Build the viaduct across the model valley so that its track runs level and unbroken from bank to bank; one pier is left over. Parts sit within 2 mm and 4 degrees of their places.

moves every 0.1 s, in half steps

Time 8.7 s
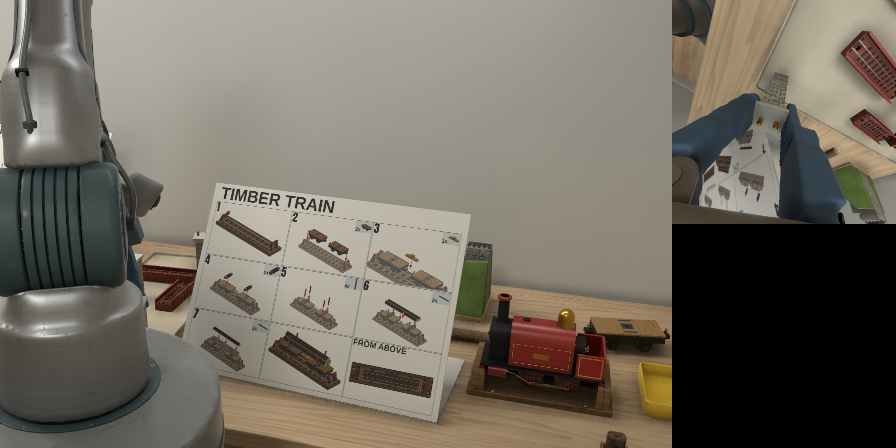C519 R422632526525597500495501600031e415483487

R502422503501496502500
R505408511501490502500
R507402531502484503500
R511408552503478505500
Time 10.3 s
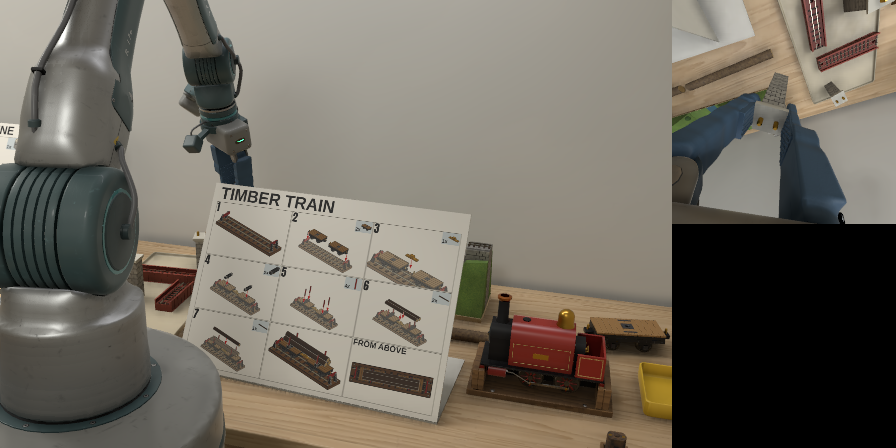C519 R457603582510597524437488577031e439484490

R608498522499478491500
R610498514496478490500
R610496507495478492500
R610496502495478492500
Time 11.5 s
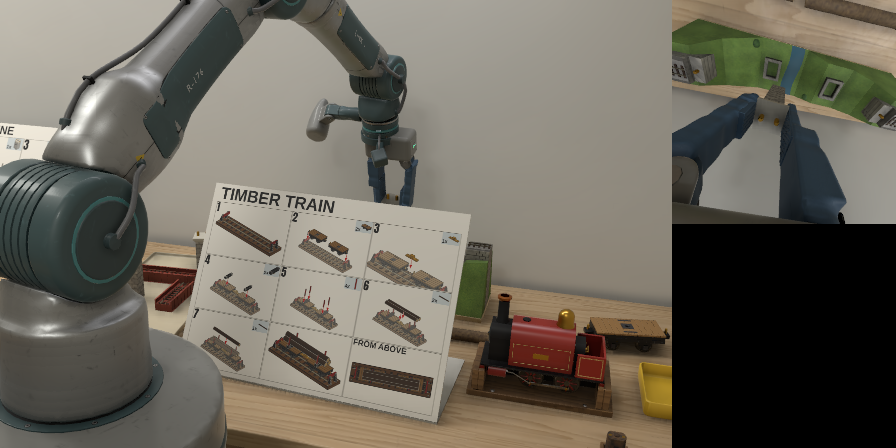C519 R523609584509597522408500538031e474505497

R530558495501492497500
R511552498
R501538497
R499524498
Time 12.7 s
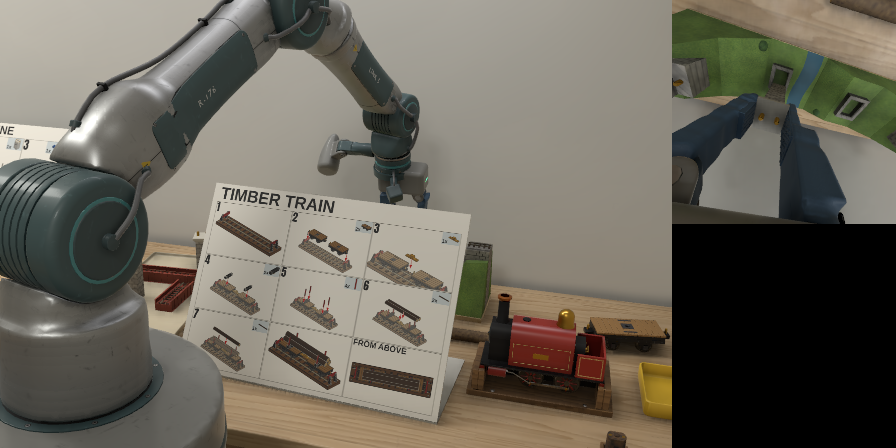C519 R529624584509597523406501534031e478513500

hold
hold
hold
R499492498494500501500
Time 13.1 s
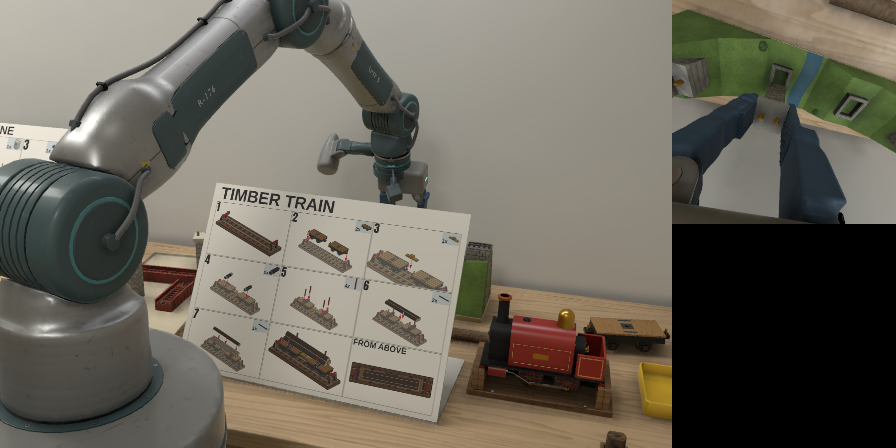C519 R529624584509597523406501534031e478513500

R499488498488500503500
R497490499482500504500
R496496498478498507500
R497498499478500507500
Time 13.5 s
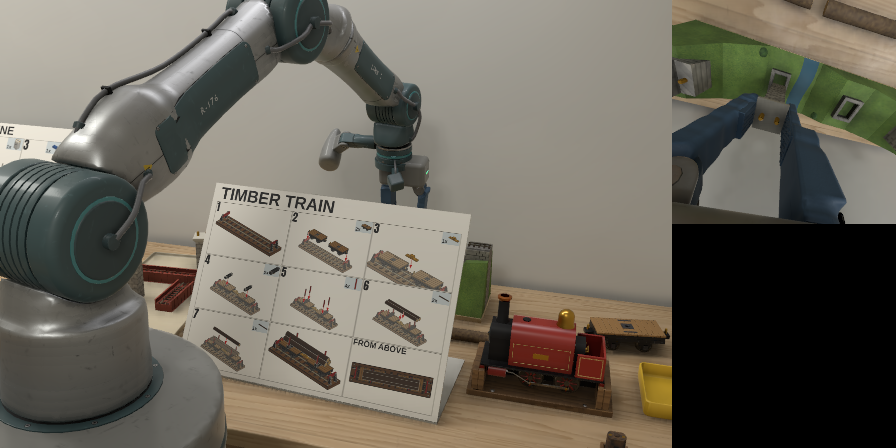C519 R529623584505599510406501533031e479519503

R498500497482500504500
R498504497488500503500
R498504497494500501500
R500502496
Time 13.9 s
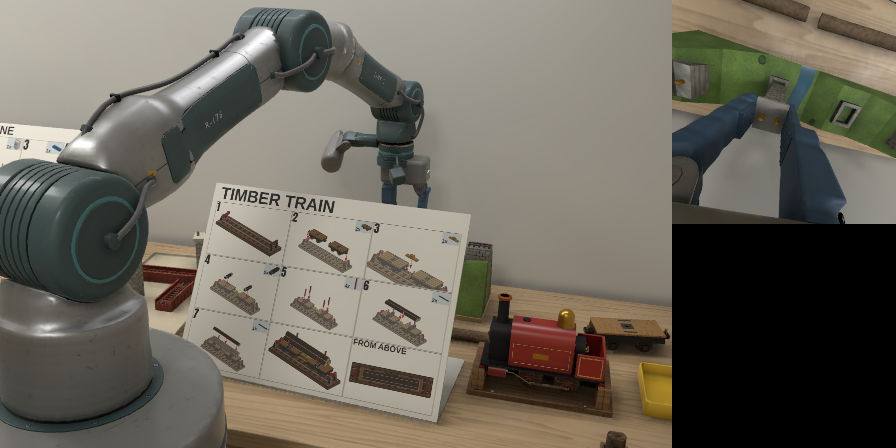C519 R528624584502600500406502533031e480528507

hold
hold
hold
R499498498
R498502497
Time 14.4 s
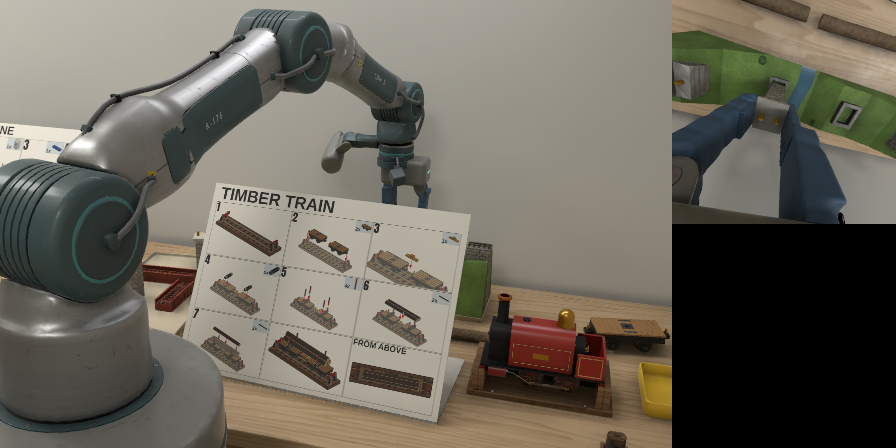C519 R529624584502600500406502533031e480528507

R500506496
R502508496
R502508496499500498500
R501508497
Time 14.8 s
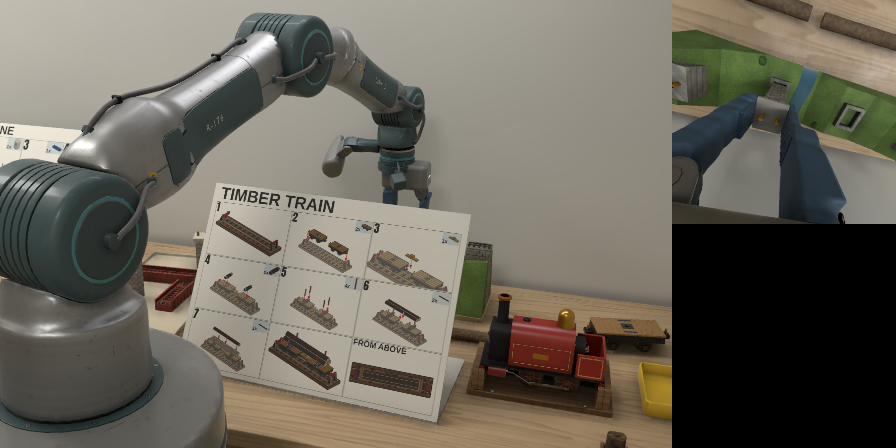C519 R529626584502600500406502533031e480529507

R499506498
R498506497
R498506497
R498508497
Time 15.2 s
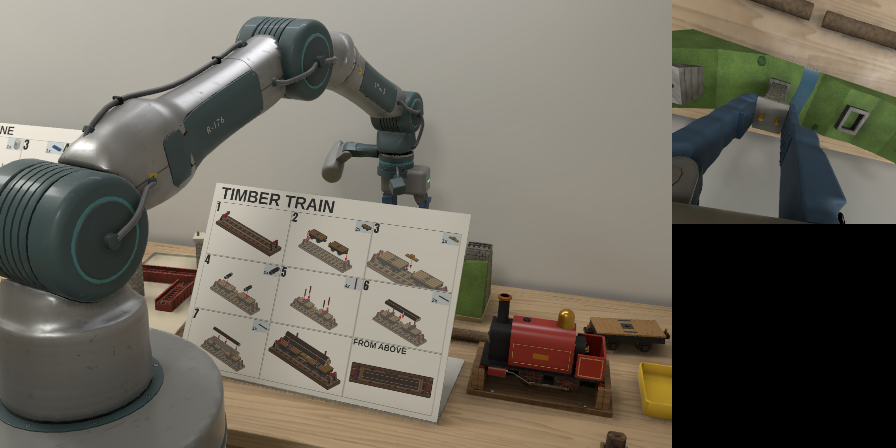C519 R529628584503600499406503533031e480531508

R501508497
R501508497
R500506496
R500504496
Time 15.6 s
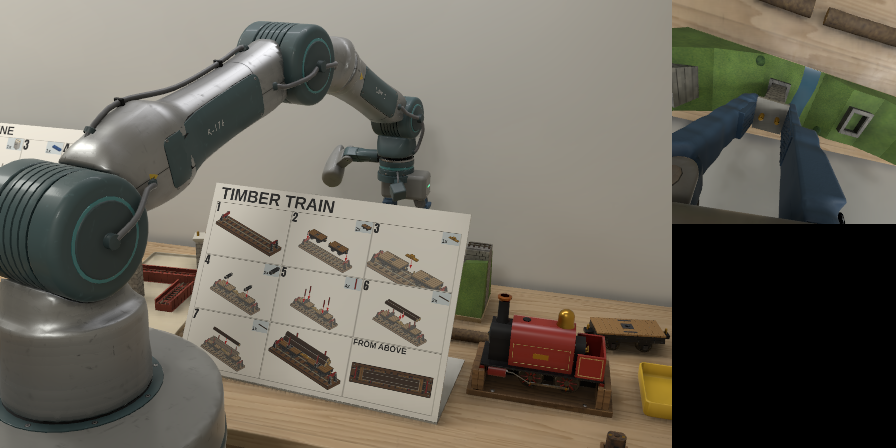C519 R529631584503600499406503533031e480532508

hold
hold
R499496498
hold
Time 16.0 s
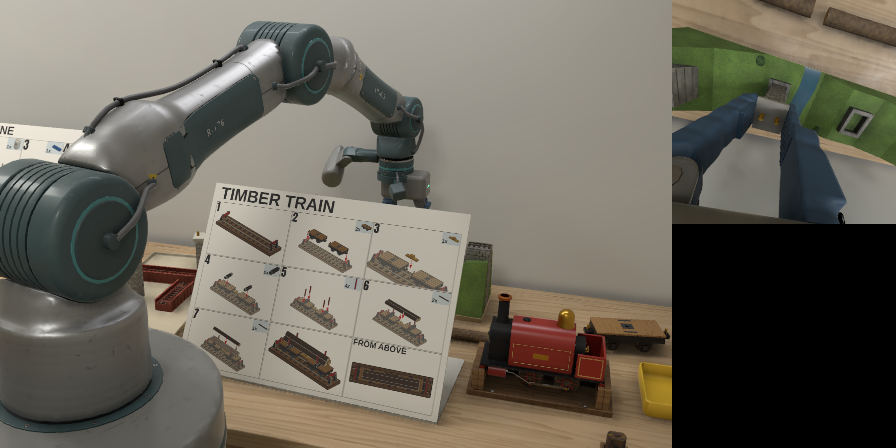C519 R529631584503600499406503533031e480532508

hold
hold
R500498496502500499518
hold
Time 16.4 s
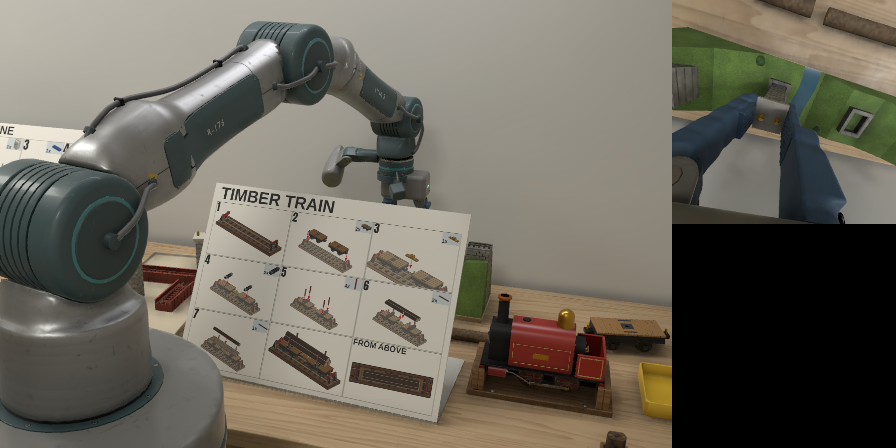C519 R529631584503600499406503533031e480532508

hold
R499498498500500500500
hold
hold
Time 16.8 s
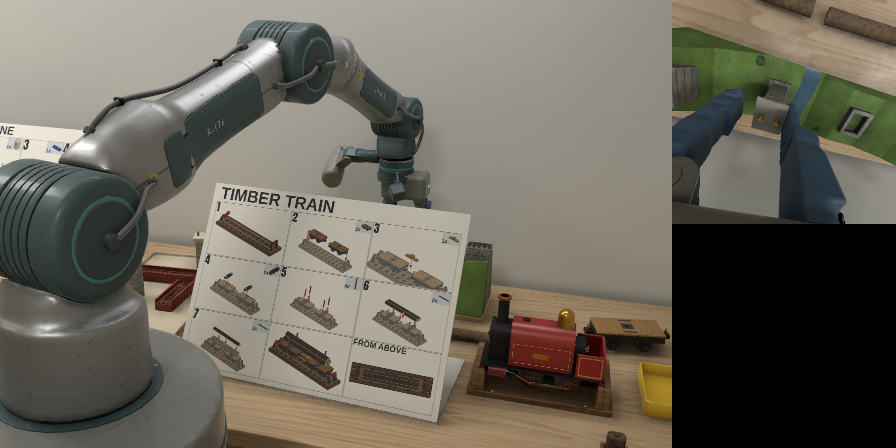C519 R529631584503600500406503533049e480532508

hold
hold
R494480499
R488462500
R482436502
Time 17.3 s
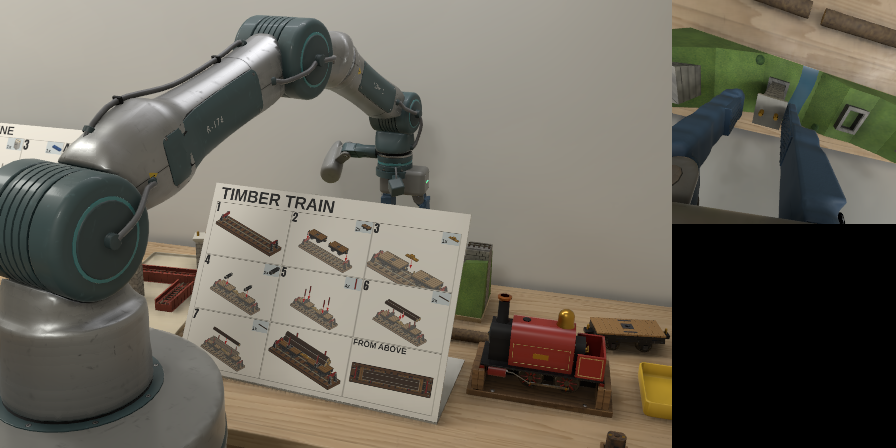C519 R528627584503600500406503533049e479529507

R476424503
R446436512506496499500
R414460521513492499507
R399476527517490497500
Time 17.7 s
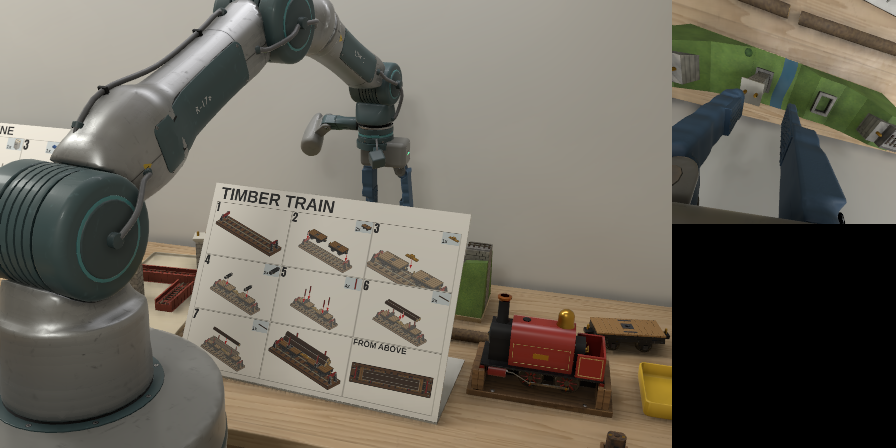C519 R520616586504600503405503531049e472516505

R398484528520488495500
R398492528520488495500
R396494527520490495500
R396496527517490497500
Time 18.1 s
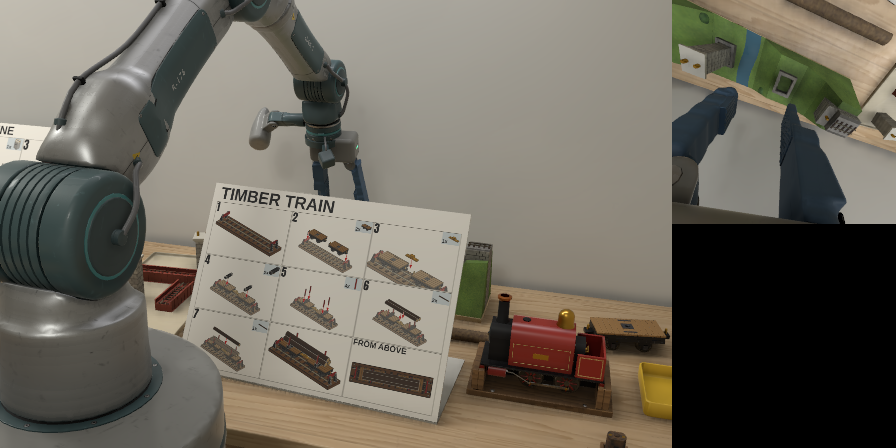C519 R495613594508598519403503523056e460504503

R396496527513490499500
R396496527510490501500
R395496525506488501500
R394496523502488503500
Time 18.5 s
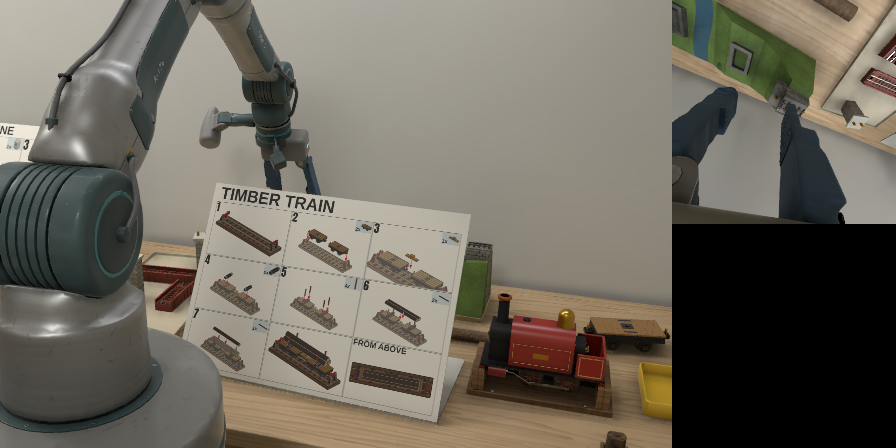C519 R475613599507596527401502517056e449501504

R394498523499490506500
R397498524499490506500
R397500524499488503500
R397502524501488502500
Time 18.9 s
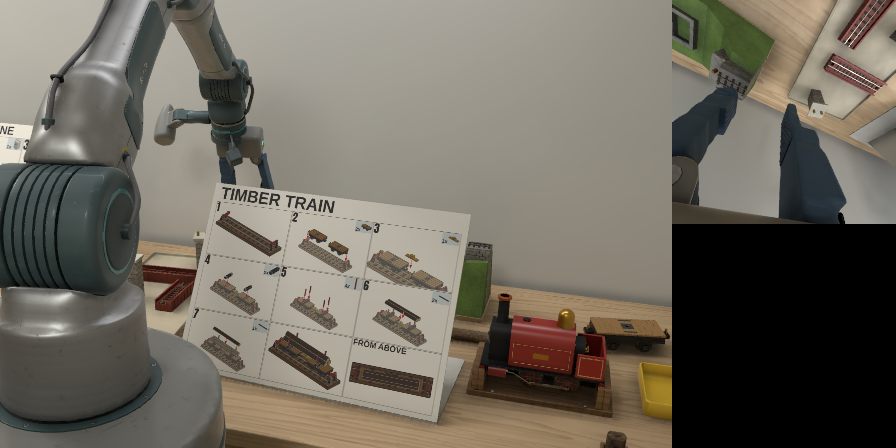C519 R452613605503596526400500509056e439503507

R397508524504488502500
R403520522506490501500
R417534521507492500500
R450550514
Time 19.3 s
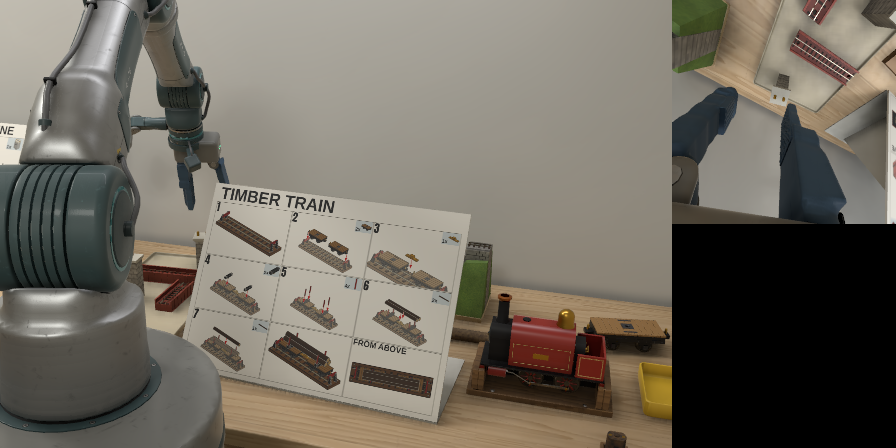C519 R429619612500596529400500500056e429508511

R483556511503498501500
R501548509
R501532506
R501514502
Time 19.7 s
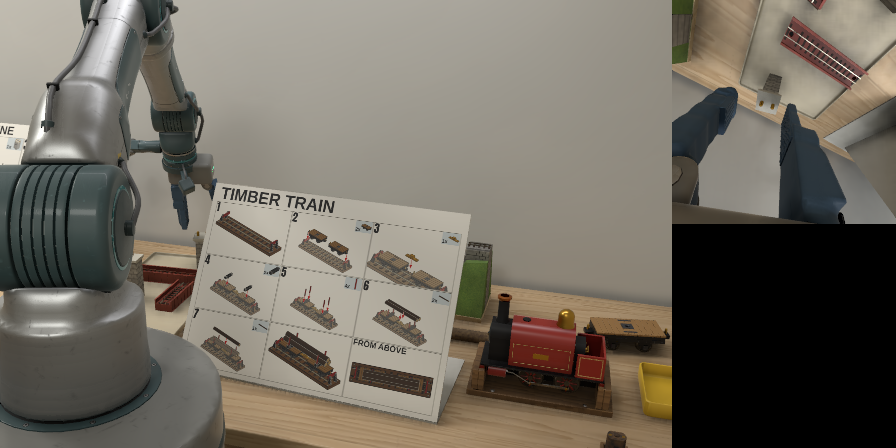C519 R427629614500595530400500499056e428515515

hold
hold
hold
hold
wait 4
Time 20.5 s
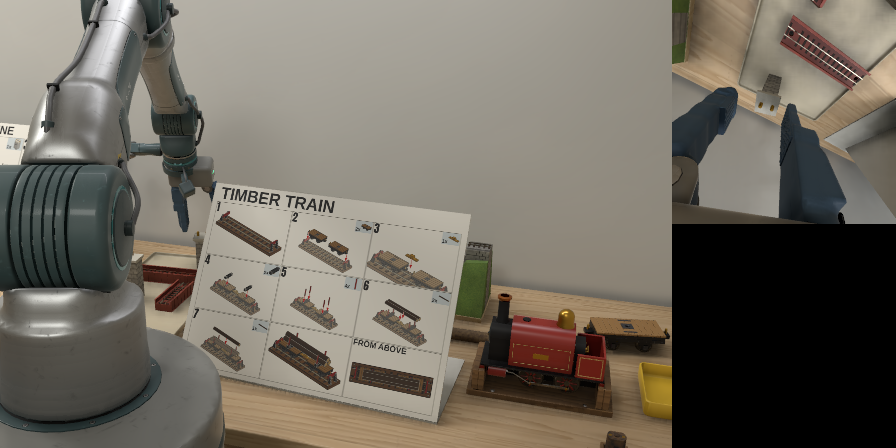C519 R427630615500595530400500499056e428516515

R504512502502500499500
R506528510
R508538514
R508540514502500499500
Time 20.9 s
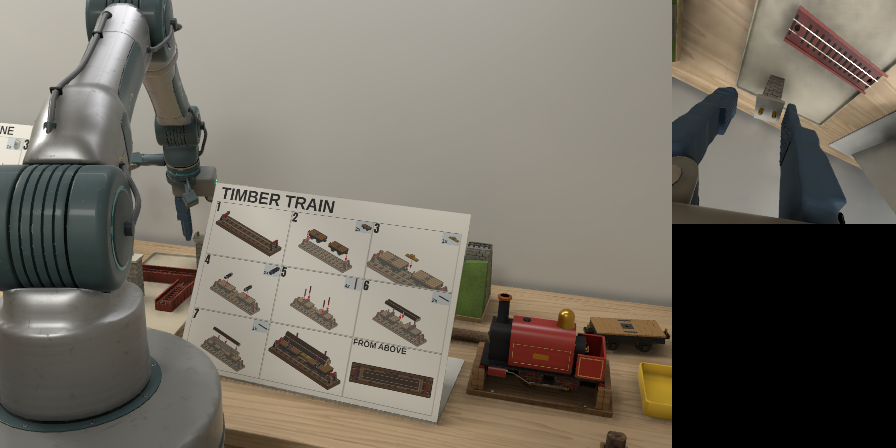C519 R428635617500595530400501499056e428521517

R506532510
R503522505
R503508501
hold
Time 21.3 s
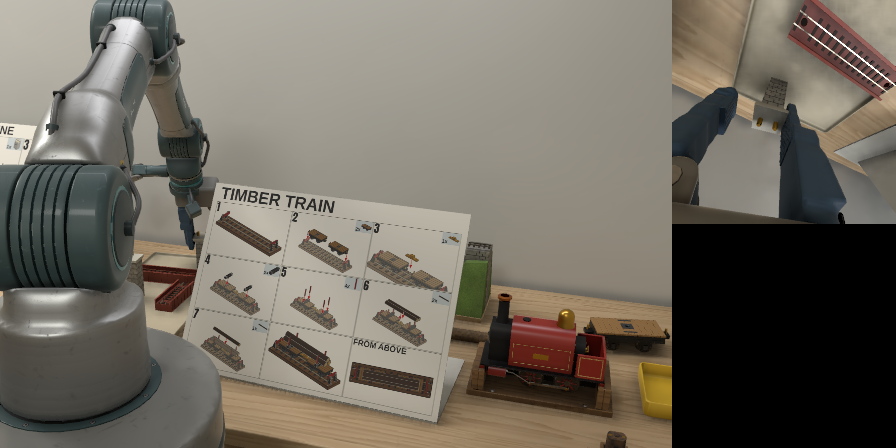C519 R429641619501595531400501499056e429526520

hold
R501498497500500500460
R501498497500500500460
R501498497500500500460
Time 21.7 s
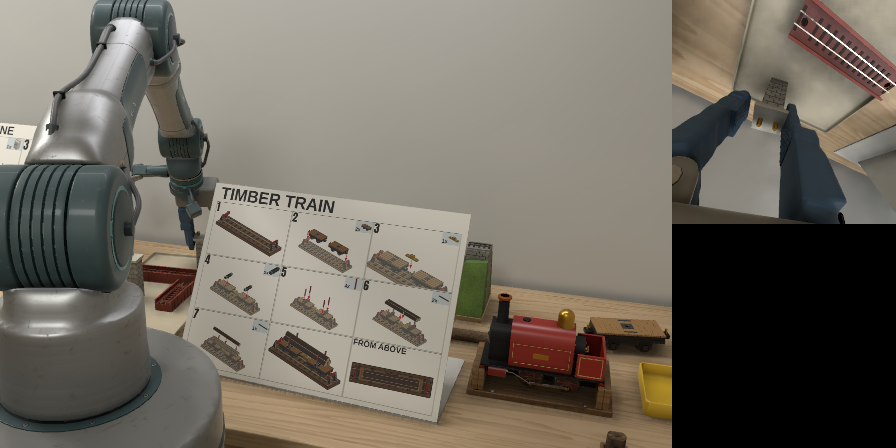C519 R429641619501595531400501499042e429526520

R501496497500500500460
R501496497500500500490
R501496497500500500490
R501496497501500502490
hold
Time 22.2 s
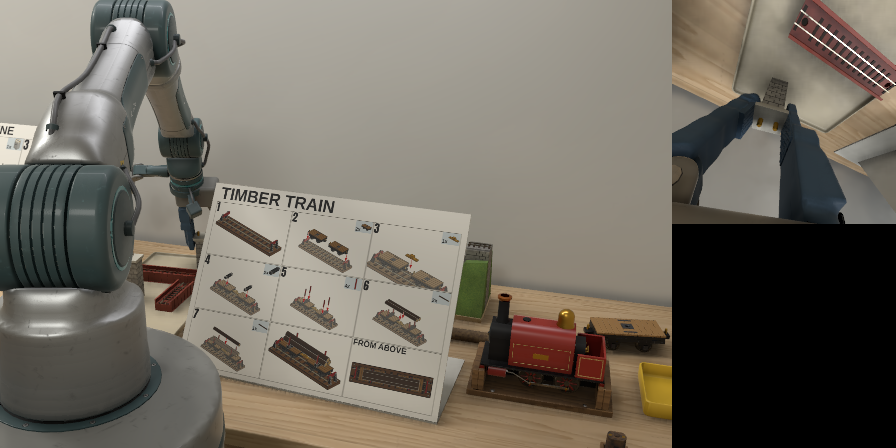C519 R429641619500595531400501499031e429526520

hold
hold
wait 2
R498474497
R500450496
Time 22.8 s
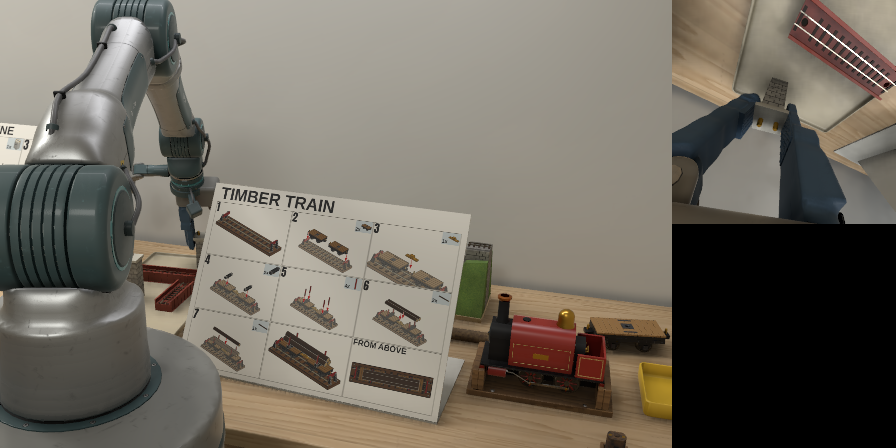C519 R429640619500595531400500499031e429525519

R504422495502502499500
R510408494499506498500
R519398493500508500500
R530398488502510499500
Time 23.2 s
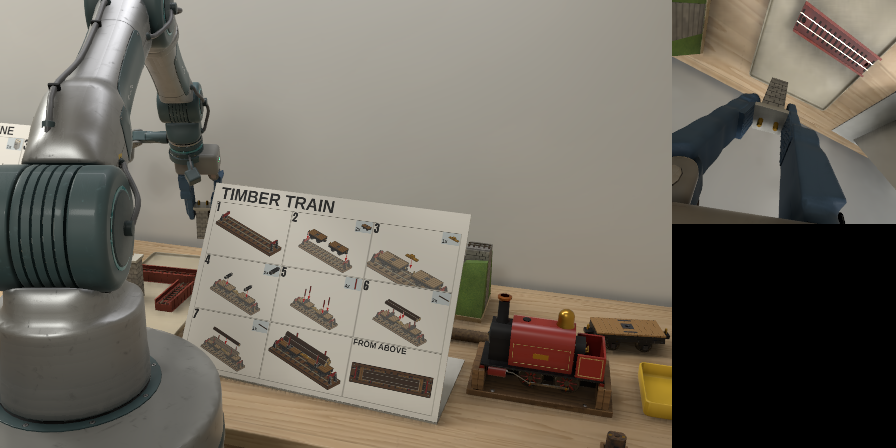C519 R431622618502595532400501503031e430514514

R546404483503512501500
R562416478503512501500
R578436470502510499500
R589452468502510499500
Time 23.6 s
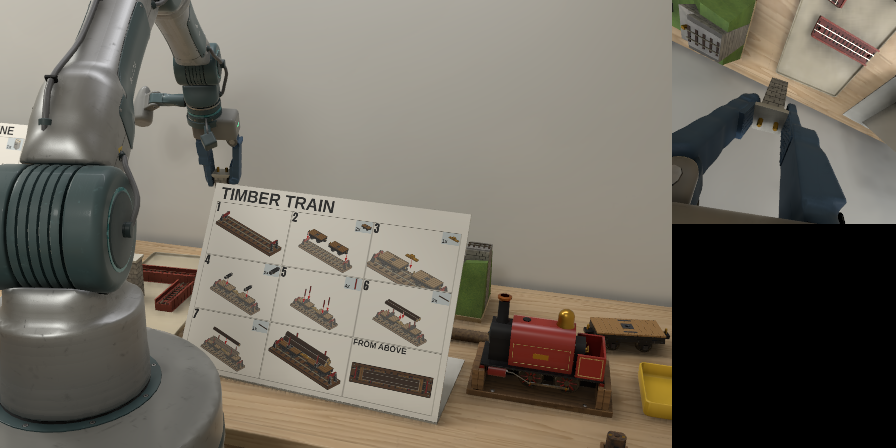C519 R444605614504594534401501511031e435502506

R595470467502512499500
R600484464499512498500
R602492463496512498500
R602498463496510498500
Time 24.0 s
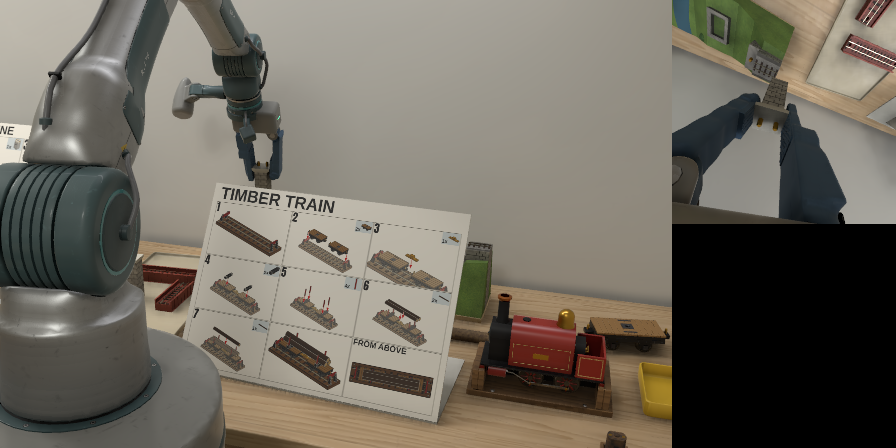C519 R462601608507594533402501518031e444497502

R600504464497510499500
R600512464497512499500
R594528465497512499500
R584544469497512499500
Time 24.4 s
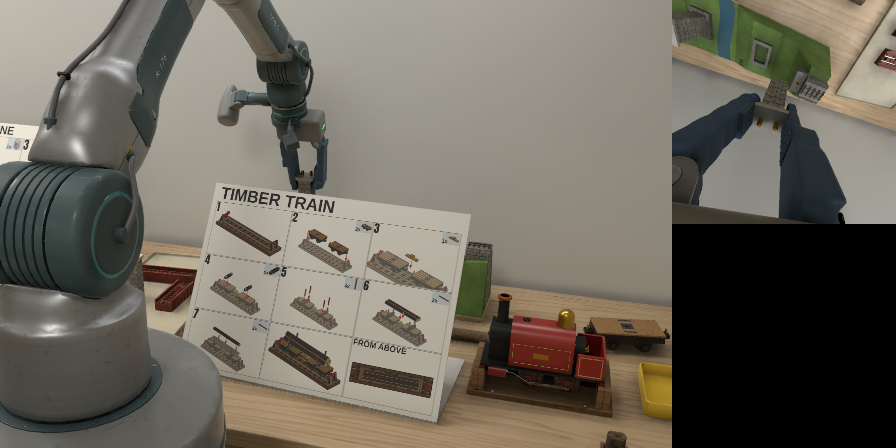C519 R486605600510595530404501527031e454498500

R562556475499510498500
R543562483501508497500
R521560489
R508550495500502500500
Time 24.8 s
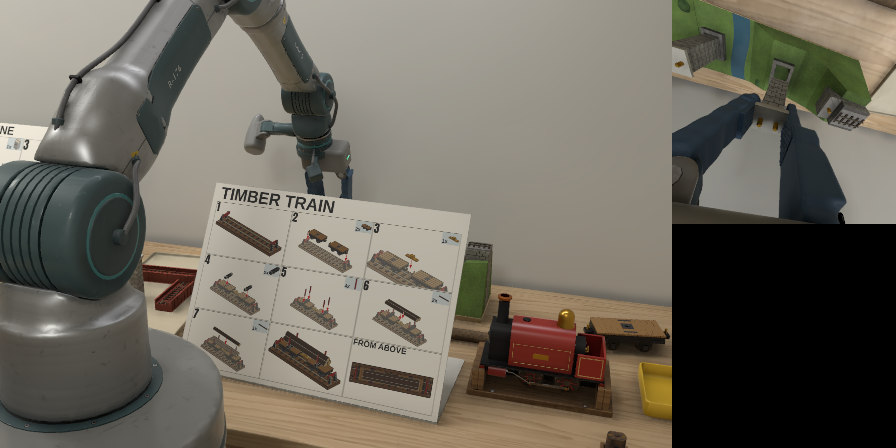C519 R496616596512595529405502533031e460504503

R502536496
R501522497
R500510496
hold
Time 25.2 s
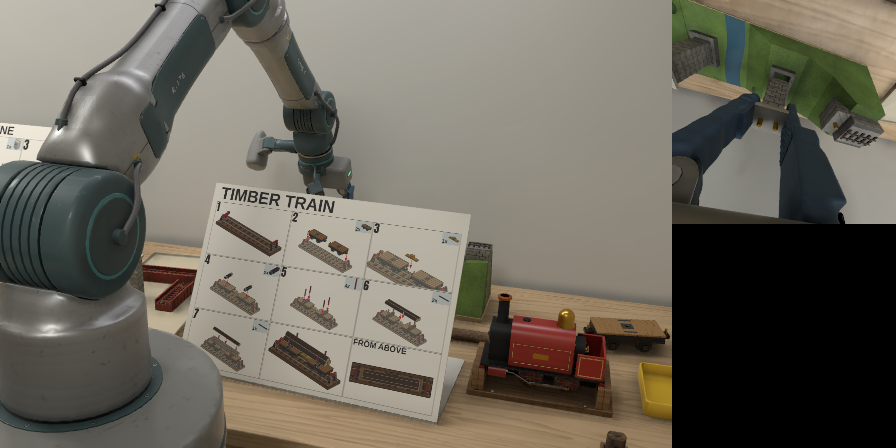C519 R496624596512595529406502533031e460507505

hold
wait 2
R499498498
R499502498
R499506498
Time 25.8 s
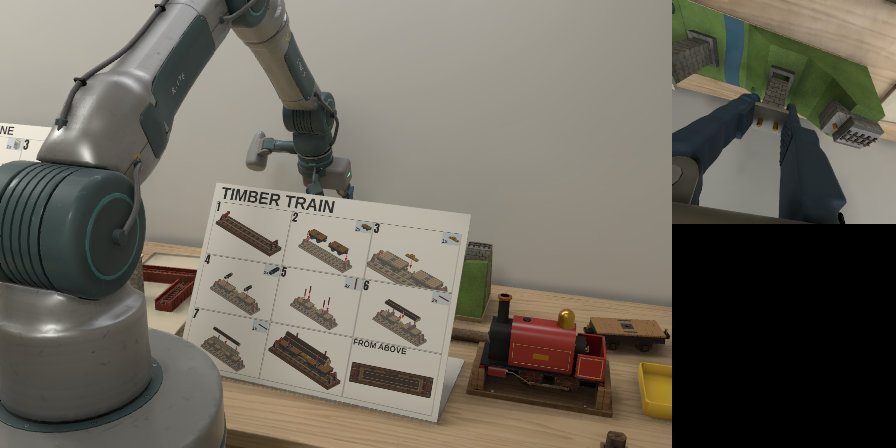C519 R496625596512595529406502533031e460508505

R501508497
R501506497
R501506497503502501500
R501506497
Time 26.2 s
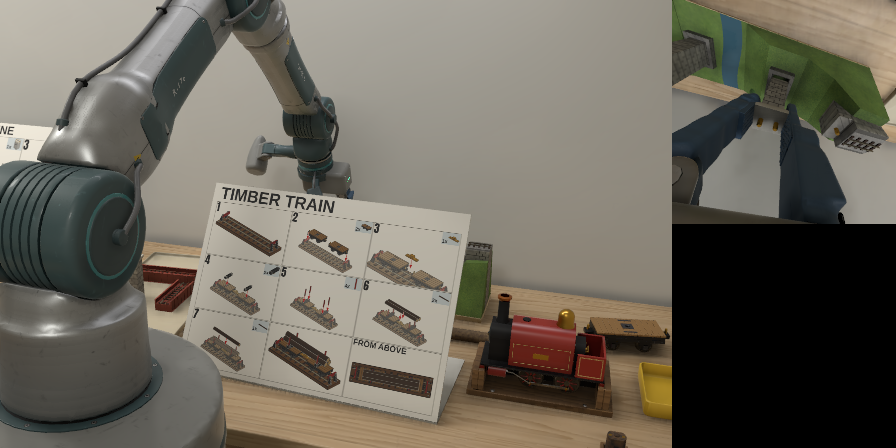C519 R496627596512595529406502533031e461509506

R500508496500500500500
R500506496
R499506498
R499506498
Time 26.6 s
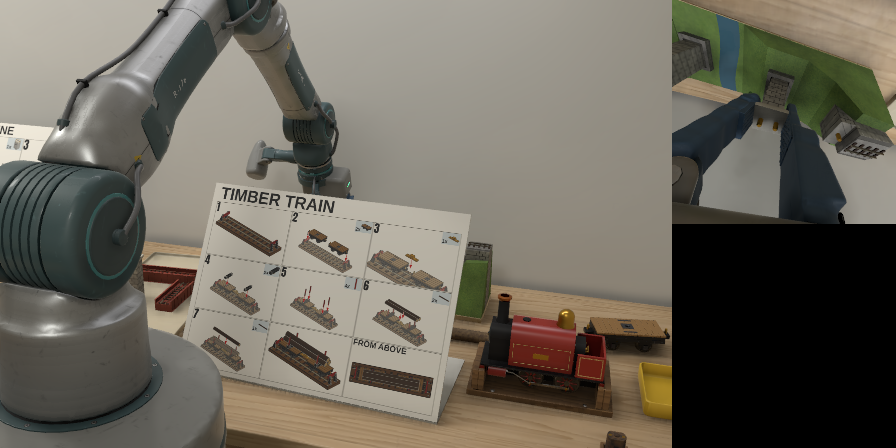C519 R496629596512595529406502533031e461510506

R501506497
R501506497
R501506497
R501504497
